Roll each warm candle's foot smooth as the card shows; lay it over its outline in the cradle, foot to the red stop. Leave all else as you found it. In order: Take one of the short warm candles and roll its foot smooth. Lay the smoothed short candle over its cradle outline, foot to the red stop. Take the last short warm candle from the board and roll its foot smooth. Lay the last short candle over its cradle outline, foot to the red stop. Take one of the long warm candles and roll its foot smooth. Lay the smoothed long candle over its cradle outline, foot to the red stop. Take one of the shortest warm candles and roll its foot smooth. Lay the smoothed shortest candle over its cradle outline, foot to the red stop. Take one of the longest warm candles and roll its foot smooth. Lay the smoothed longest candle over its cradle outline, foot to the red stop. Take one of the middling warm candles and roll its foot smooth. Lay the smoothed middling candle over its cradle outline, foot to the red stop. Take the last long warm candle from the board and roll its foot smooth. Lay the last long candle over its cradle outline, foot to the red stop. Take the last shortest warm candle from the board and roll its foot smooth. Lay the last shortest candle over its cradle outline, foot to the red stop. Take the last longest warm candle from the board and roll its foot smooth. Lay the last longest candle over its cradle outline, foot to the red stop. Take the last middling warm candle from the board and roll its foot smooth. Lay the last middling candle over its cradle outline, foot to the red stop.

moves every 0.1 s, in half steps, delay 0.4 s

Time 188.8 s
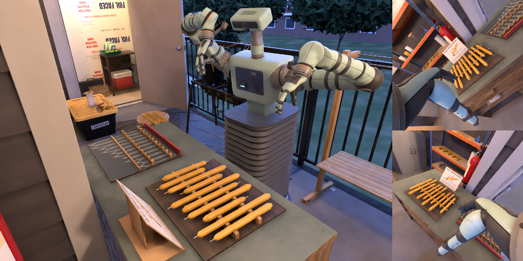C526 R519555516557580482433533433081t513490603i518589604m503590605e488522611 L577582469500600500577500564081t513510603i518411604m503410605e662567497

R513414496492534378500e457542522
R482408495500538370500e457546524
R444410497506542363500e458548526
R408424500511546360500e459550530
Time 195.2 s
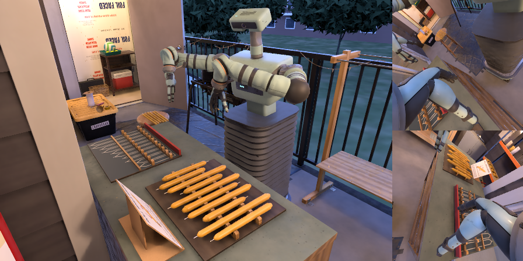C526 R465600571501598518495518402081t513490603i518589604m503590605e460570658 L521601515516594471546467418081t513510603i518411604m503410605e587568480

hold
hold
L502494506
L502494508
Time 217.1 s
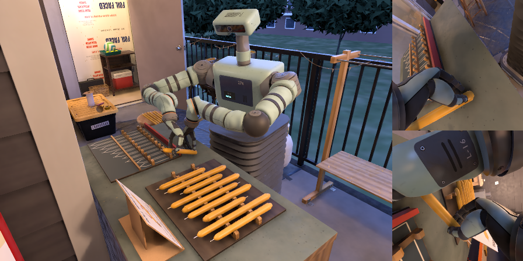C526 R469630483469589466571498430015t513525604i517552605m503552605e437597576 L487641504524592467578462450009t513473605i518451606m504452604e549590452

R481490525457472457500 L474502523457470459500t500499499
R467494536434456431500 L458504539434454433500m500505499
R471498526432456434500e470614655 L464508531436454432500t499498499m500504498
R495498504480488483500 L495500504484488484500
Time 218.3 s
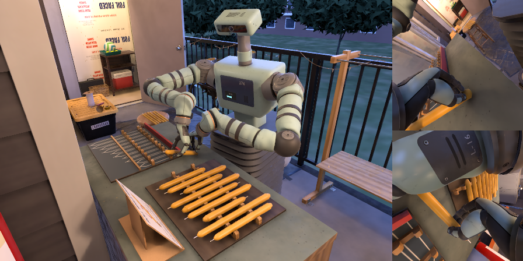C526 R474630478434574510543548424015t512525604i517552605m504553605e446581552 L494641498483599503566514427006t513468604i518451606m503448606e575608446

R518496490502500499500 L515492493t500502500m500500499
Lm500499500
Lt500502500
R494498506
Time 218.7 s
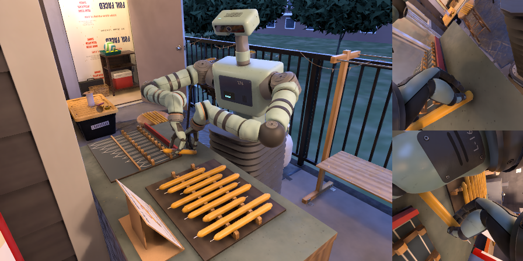C526 R470630482452587485562521424015t513525604i517552605m504552605e439590565 L490639504507598481576483437004t512467604i518451606m504452605e561597448

hold
hold
L499498503
L499498504
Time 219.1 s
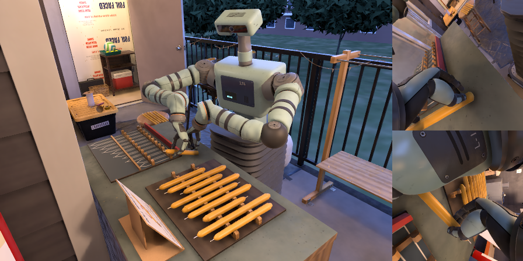C526 R472630481452587486561521424015t513525604i517552605m504552605e439590565 L491639503506598482576484437006t512470604i518451606m504451605e561597447

hold
hold
R504498499509506510500 L507496496509512510500
R507498496519512519500 L515494489519522519500
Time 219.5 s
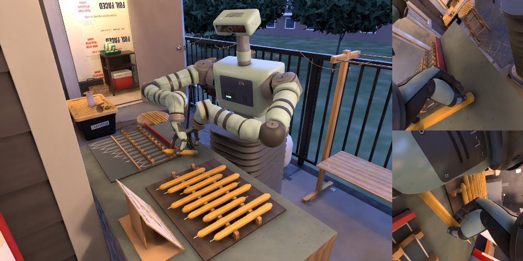C526 R472630481452587486561521424015t513525604i517552605m504552605e439590565 L491639503506598483576484437006t512470604i518451606m504451605e560597448

R510498492523516524500 L518500484523522524500
R510498492525518526500 L513506483525518526500
R506498494527518525500 L508510485525516526500
R504498499518512517500 L503512489519512519500
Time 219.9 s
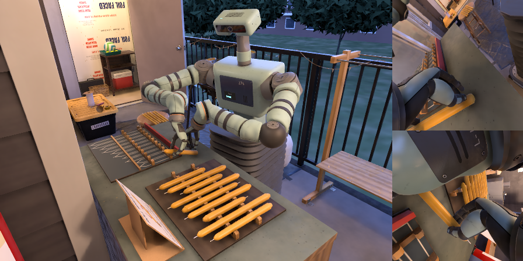C526 R472630481448585492558528423015t513525604i517552605m504552605e441586560 L491639503500599487572491432006t512470604i518451606m504451605e566601446

R497492509481488485500 L491506505482488485500
R485488519442462450500 L476504523444462449500e365410504
R474492530425452432500 L464506533425452432500t500501500e311378540
R474498525432456438500 L469508527432456438500m500503499
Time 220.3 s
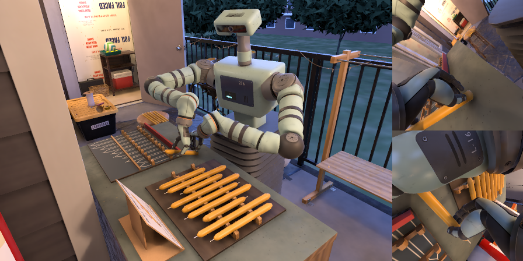C526 R473630480434573514541552425015t512525604i517552605m504552605e449579548 L493640500481598507562517423007t513470604i518451606m504451605e579611447

R494496506484492490500 L494500502486492490500t500497500
R516496484543530543500 L523492480544530545500m500501500
R534498468570546566500 L543492463570546568500t499494499m500499500
R529498474567544564500 L538498462567544564500t499494499m500499500
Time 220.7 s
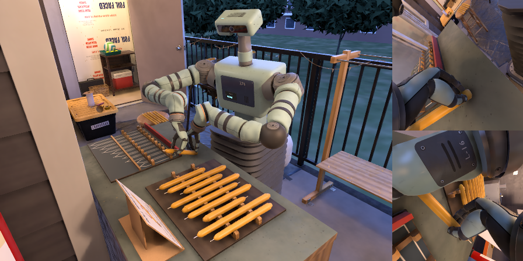C526 R471630482467589468570501429015t512525604i517552605m504552605e436599579 L489641503521593469576464445011t513474605i518451606m504451605e546588454

R506492498516512518500 L507502489516510518500
R484488522459474463500 L478502522459472465500m500502499e403438506
R468494538430456434500 L459506541431456436500m500504499e326388535
R469498533426454434500 L461508534428452433500m500504499e317378572
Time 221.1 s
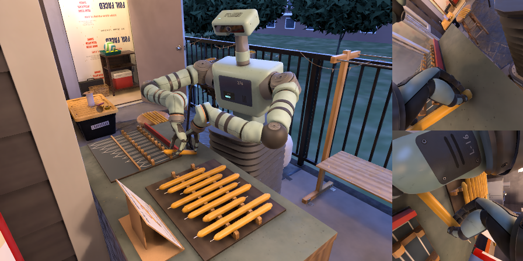C526 R473630479440580503550541423015t512525604i517552605m504553605e447580551 L492641500489599498567505426008t513471605i518451606m503450606e576608446

R492496509472484480500 L491502505474482479500m500502500
R516496484535524537500 L523494480537524536500t499492498
R536498467567544564500 L543494463569546564500m500499501
R532498469570548568500 L540498462571548570500t499493498
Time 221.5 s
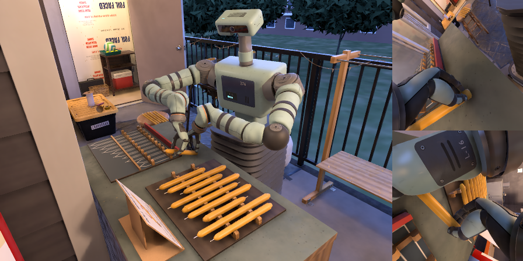C526 R471630482465589471569503428015t512525604i517552605m503552605e436598579 L489641503518594470575467443011t513474606i518451606m503451605e546588454

R509492495528520529500 L512500486526518529500
R488488521468480473500 L482502516468478473500t499496498m500503499
R470494537433456437500 L462504540436458439500m500505498
R469498533425450430500e459624673 L459508536427450431500t499497499
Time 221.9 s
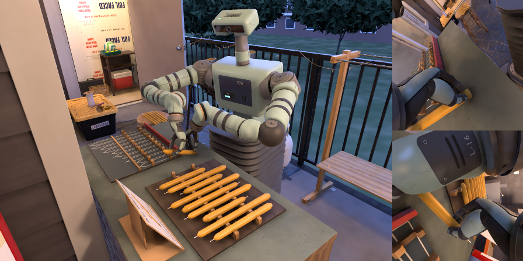C526 R473630479441581501551538423015t512525604i517552605m504553605e446581551 L492641500492600495568502426008t513470605i518451606m503449606e576607446

R487496513462478468500 L485502511464474467500
R513500487525518526500 L519490488527518525500t499493498m500501500e572554468
R529498474545528542500 L537484478545530542500e615584452
R524494482524516524500 L529486484524516524500
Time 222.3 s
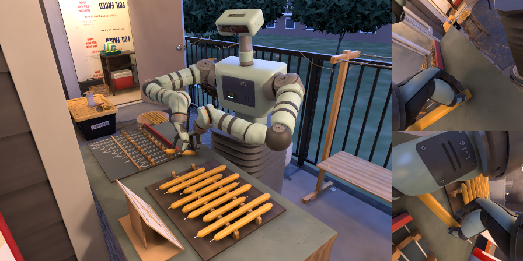C526 R471630482463589473569506428015t512525604i517552605m503552605e436598578 L489641503516595472575470441009t513472604i518451606m503450605e547588453

R503496503506504506500 L505488509t500499500
Lt501503501m500499500
hold
L501498502t501503501
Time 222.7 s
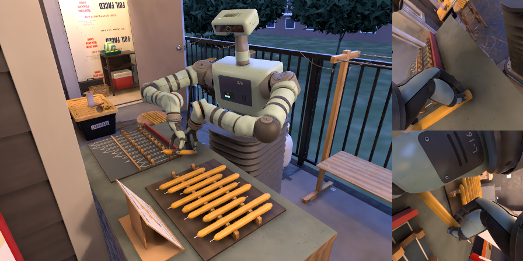C526 R473630480453587484562520424015t512525604i517552605m504552605e439590565 L492640501505598481574483435004t512467603i518451606m503452605e561597447

hold
hold
R504496501
R503496501 L503496501
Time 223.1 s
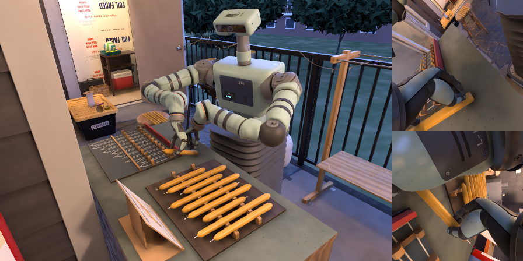C526 R471630482452587485562521424015t513525604i517552605m504552605e439590565 L491639504505598482573484434005t513469604i518451606m503451605e561597448

R504496501 L506496498
R504498499 L507498496
R504498499
hold
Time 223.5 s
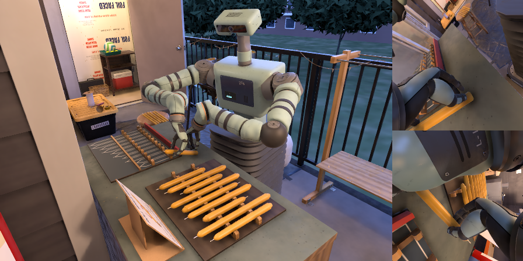C526 R472630481452586485562522424015t513525604i517552605m504552605e439590565 L491639503505598482573484434007t513470604i518451606m503451605e561596447

hold
hold
R501494502 L509490495t500505500i500496499m500495500
R501494502501500497500 L518482486t500511500i500490499m500489500
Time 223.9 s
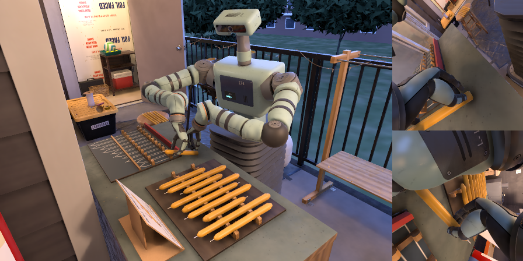C526 R473630480452586485562521424015t513525604i517552605m504552605e440590565 L492639502505598482573484434007t513470604i518451606m503451605e562596447

R499494503504502494500 L529472474
R493494504507504489500 L532466462499502498500m500494500
R487492504512506479500 L521472455499504496500
R479490507517508469500 L505482450496504493500
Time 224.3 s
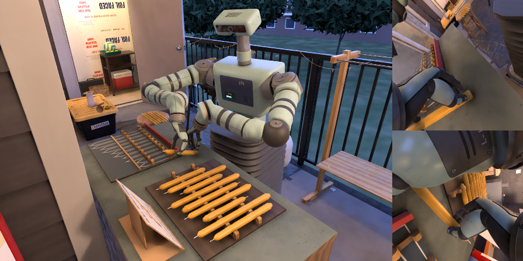C526 R472630480453587486562521424015t513525604i517552605m504552605e439590565 L495637499505598482573484434020t513476604i518445605m503444605e564595446

R476490510519508467500t501520493i501488496m500495498 L488490443495506491500
R470490512519510467500 L477496442494508489500
R456492519517508469500 L473498443494508489500
R440494528515506474500 L475496443492508490500
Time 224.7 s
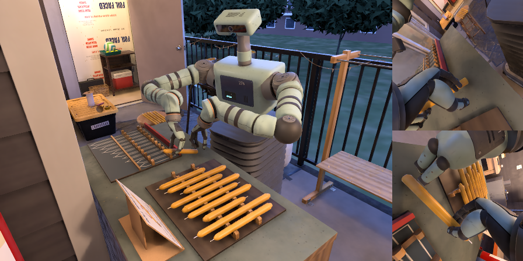C526 R470629482466594496562519424015t513525604i517552605m504552605e439588566 L498632490507598480571482432028t513481604i518441605m503440605e571589442

R419496541511506482500 L475496441492510490500
R404498548507504489500 L475498443492510490500
R399500552506502492500 L475498443492508490500
R401500551504502492500 L475498441493508492500
